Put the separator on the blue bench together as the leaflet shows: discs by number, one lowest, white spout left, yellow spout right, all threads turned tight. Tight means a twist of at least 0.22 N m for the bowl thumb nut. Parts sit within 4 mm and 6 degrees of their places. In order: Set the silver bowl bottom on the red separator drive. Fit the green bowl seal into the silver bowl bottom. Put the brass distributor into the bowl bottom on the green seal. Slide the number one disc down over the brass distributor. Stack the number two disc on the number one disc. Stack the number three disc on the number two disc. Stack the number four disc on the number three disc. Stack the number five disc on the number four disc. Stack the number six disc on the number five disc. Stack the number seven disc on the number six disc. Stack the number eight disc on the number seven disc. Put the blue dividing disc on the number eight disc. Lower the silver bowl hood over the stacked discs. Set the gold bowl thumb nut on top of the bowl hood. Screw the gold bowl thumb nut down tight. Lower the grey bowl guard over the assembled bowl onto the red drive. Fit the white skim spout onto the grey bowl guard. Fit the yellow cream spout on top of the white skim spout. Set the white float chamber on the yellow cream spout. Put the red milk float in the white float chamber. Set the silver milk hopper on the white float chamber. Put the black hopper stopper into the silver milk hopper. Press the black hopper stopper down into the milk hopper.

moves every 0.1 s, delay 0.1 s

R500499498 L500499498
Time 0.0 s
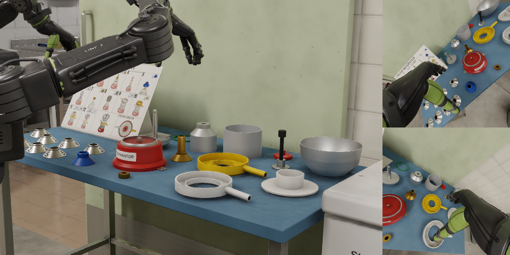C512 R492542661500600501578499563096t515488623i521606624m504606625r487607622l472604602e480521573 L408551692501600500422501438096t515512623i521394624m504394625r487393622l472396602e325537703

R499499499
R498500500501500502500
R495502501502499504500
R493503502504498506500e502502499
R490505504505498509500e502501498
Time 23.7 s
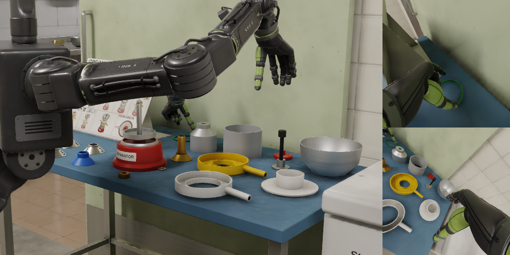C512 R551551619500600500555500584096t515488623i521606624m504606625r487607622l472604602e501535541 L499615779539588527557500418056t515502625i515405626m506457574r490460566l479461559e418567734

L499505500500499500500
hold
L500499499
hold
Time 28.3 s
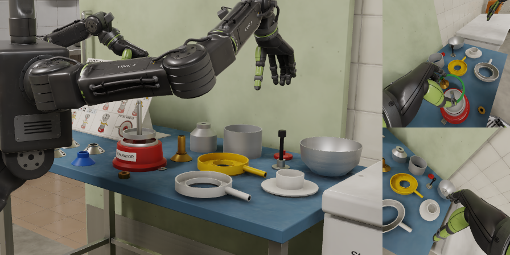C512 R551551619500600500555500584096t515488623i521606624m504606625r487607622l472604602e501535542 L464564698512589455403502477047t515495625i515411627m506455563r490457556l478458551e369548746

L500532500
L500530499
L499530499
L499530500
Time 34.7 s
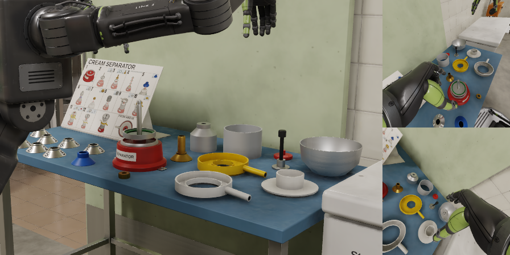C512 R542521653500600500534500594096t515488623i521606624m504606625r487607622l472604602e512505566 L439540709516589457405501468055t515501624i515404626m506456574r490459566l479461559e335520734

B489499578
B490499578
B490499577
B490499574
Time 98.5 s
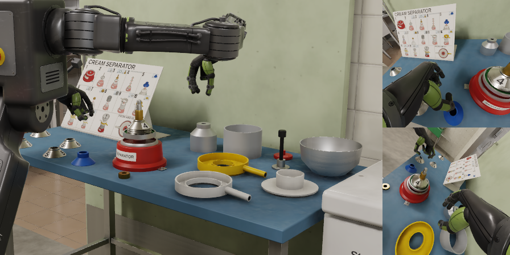C512 R511568695500600500431500572038t515520624i524574625m506573625r490540566l479539559e519524605 L420598711546588492482500402027t516483607i516424607m507457574r490460566l479461560e320543701

L448526516e454500483
L450526516e459501481
L458525513501499500500e469502483
L470523509
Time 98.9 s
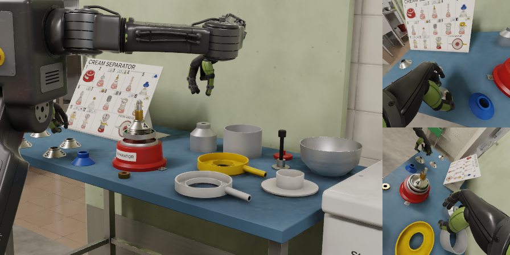C512 R511568695500600500431500572038t515520624i524574625m506573625r490540566l479539559e519524605 L398610718546588492482500402027t516483607i516424607m507457574r490460566l479461560e300544693

L484519505
L495515501
L499508500
L500503500
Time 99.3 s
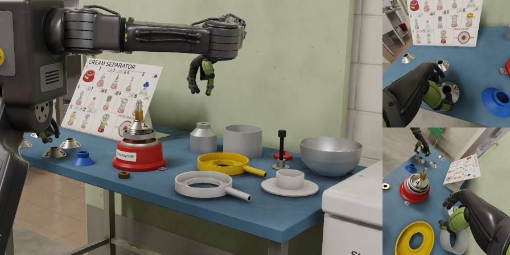C512 R511568695500600500431500572038t515520624i524574625m506573625r490540566l479539559e519524606 L392618720546588492482501402027t516483607i516424607m507457574r490460566l479461560e295547689

hold
hold
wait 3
L500499499
hold
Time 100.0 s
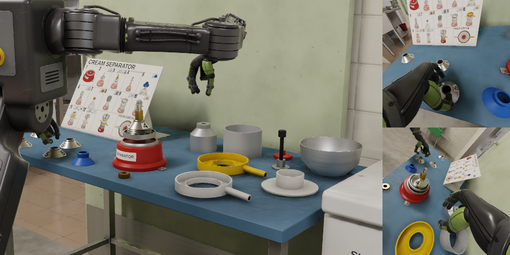C512 R511568695500600500431500572038t515520624i524574625m506573625r490540566l479539559e519524606 L392618720546588492482501402027t516483607i516424607m507457574r490460566l479461560e295547689

hold
hold
L499506499
L499512499
L499513499
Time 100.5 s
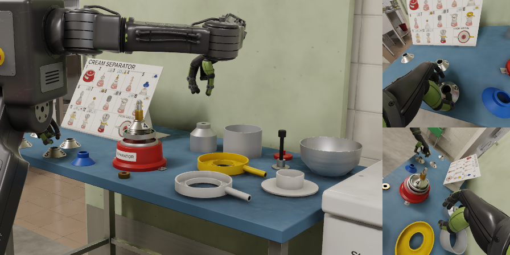C512 R511568695500600500431500572038t515520624i524574625m506573625r490540566l479539559e519524606 L392619720546588492482501402027t516483607i516424607m507457574r490460566l479461560e295548689

L499511499
L499507499
hold
L499499500
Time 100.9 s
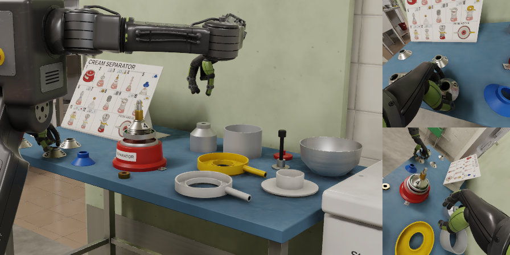C512 R511568695500600500431500572038t515520624i524574625m506573625r490540566l479539559e519524606 L392625720546588492482501402027t516483607i516424607m507457574r490460566l479461560e296551688

Lt500495500i500505501
hold
Li500505500
Lt501498500i501505500
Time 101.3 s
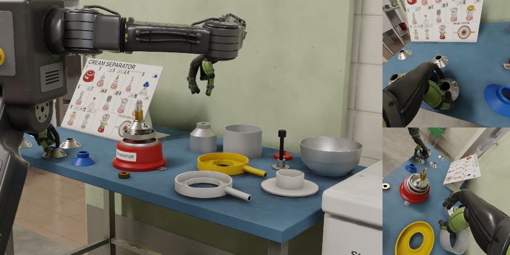C512 R511568695500600500431500572038t515520624i524574625m506573625r490540566l479539559e519524606 L392625720546588492482501402021t516479607i517428608m507457574r490460566l479461560e296551688

Li501505500
Lt500499500i500505500
Lt500496500i500503500
Lt500498499i501502499r500500499
Lt500495498i501505497m500500497r500500497l500500498
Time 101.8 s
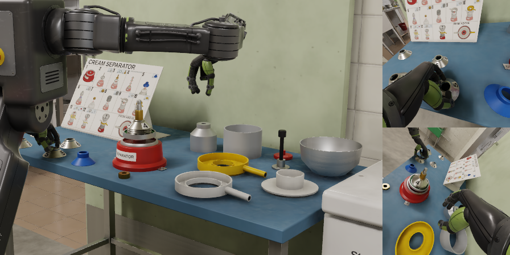C512 R511568695500600500431500572038t515520624i524574625m506573625r490540566l479539559e519524606 L392624720546588492482501402017t517478607i517433609m507457574r490460566l479461560e296551688

Lt500493497i501508496l501500497
Lm500500497r500500497
Lt501492497i502510496m500500497r500500497l501499497
Lt500492497m500500497r500500497
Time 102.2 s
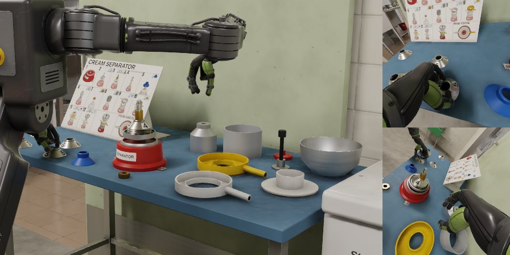C512 R511568695500600500431500572038t515520624i524574625m506573625r490540566l479539559e519524606 L392624720546588492482501402017t517477607i517432608m507457571r490460563l479461557e296551688

Lm500500497r500500497l500500498
Lm500500497r500500497l500500498
L499498499
L499492499m500500497r500499498l500499498
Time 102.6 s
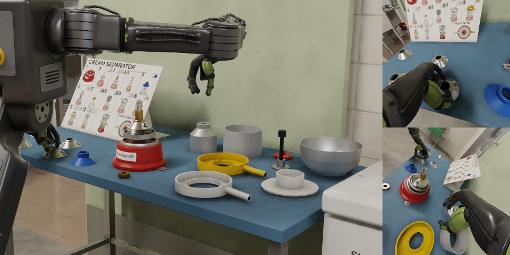C512 R511568695500600500431500572038t515520624i524574625m506573625r490540566l479539559e519524606 L392624720546588492482501402017t517477607i518432608m507457567r490460559l479460554e296551688

L499484500e498488504
L501470499500502500500
L506459497500503500500m500499498r499499499l500499499
L522458491500504500500
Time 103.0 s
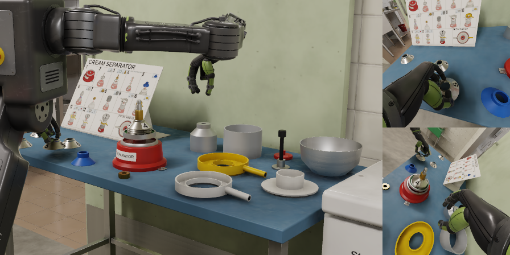C512 R511568695500600500431500572038t515520624i524574625m506573625r490540566l479539559e519524606 L393615720546588492481501402017t517477607i518432608m507457564r490459558l478459552e295546690

L538462486500504500500e527487520
L547465484499504500500m500499499r500499499l500500499e537488523
L548467484500504500500e541491520
L548466483500505500500e543489518
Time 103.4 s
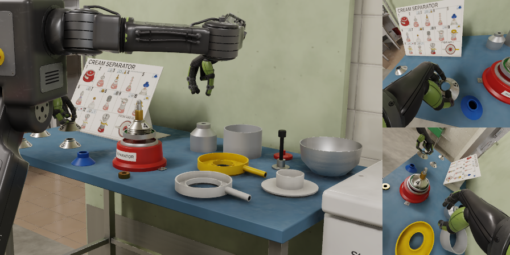C512 R511568695500600500431500572038t515520624i524574625m506573625r490540566l479539559e519524606 L410599714546588489475501403018t517477607i518432608m507455562r490458556l478458551e304540697

L547466483500505500500e545487516
L547466484500504500500e547486513
L547467484500504499500e548486509
L547467483500504499500e548483506
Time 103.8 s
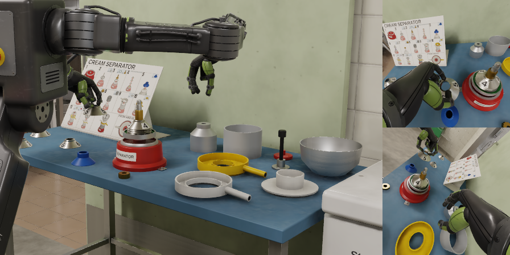C512 R511568695500600500431500572038t515520624i524574625m506573625r490540566l479539559e519524605 L431585707545588486469501405018t517477607i518432608m507455562r490458556l478458551e324535704

L547466483500504500500
L547466483500505500500
L545468483500505499500
L539476486500504499500e541488493
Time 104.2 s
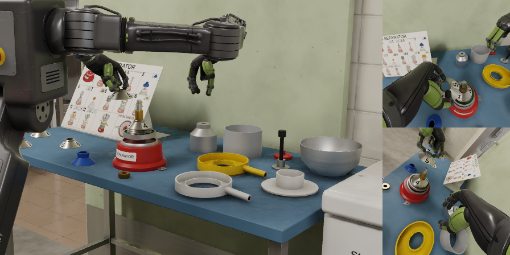C512 R511568695500600500431500572038t515520624i524574625m506573625r490540566l479539559e519524605 L453570700544588483462501407018t517477607i518432608m507455562r490458556l478458551e345527705

L532487488500503500500e532492493
L518507493501503499500e521504494
L505525498e506516497
L499525500500501499500
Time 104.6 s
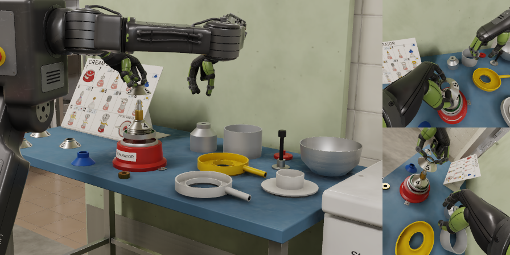C512 R511568694500600500431500572038t515520624i524574625m506573625r490540566l479539559e519524605 L465570696543588481458501409018t517477607i518432608m507455562r490458556l478458551e358525703

L498517500
L499508499
L499503499
hold
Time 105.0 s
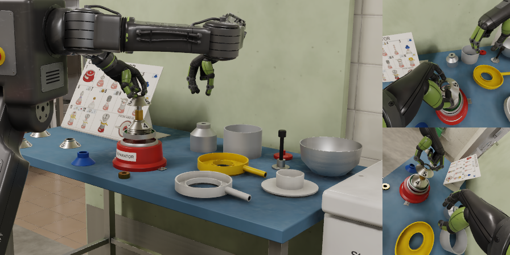C512 R511568695500600500431500572038t515520624i524574625m506573625r490540566l479539559e519524606 L465576696543588481457501410018t517477607i518432608m507455562r490458556l478458551e358530702

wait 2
L498499499
hold
L498502499
L498507499500500501500
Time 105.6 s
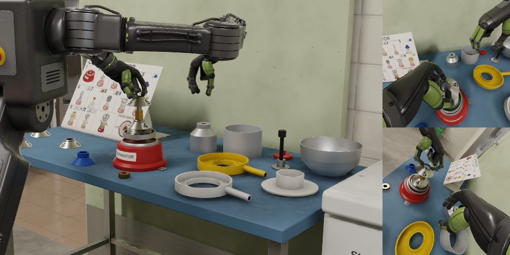C512 R511568695500600500431500572038t515520624i524574625m506573625r490540566l479539559e519524605 L465577696543588481457501410018t517477607i518432608m507455562r490458556l478458551e358530702

L498512499
L499517499
L499518500
L499515500e502507498
